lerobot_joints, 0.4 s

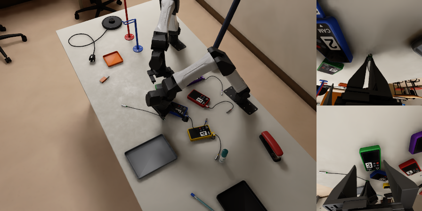R joints 42 26 85 55 82 -28, 362 -22 65, 9 27 -96, -95 32 1, 75. L joints 17 33 84 51 72 -57, 472 159 24, 10 -35 -93, 97 26 1, 10. Camera 931 794 1178, -33 -49 -80, -82 58 -1
{"right_j1.pos": 42.0, "right_j2.pos": 25.9, "right_j3.pos": 84.6, "right_j4.pos": 55.0, "right_j5.pos": 81.6, "right_j6.pos": -28.3, "right_grip.pos": 99, "left_j1.pos": 16.6, "left_j2.pos": 32.6, "left_j3.pos": 84.1, "left_j4.pos": 51.4, "left_j5.pos": 72.2, "left_j6.pos": -56.6, "left_grip.pos": 13}

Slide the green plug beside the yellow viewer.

{"right_j1.pos": 43.4, "right_j2.pos": 26.5, "right_j3.pos": 83.9, "right_j4.pos": 55.2, "right_j5.pos": 83.4, "right_j6.pos": -25.9, "right_grip.pos": 99, "left_j1.pos": 6.0, "left_j2.pos": 29.3, "left_j3.pos": 89.7, "left_j4.pos": 55.7, "left_j5.pos": 69.2, "left_j6.pos": -75.9, "left_grip.pos": 0}
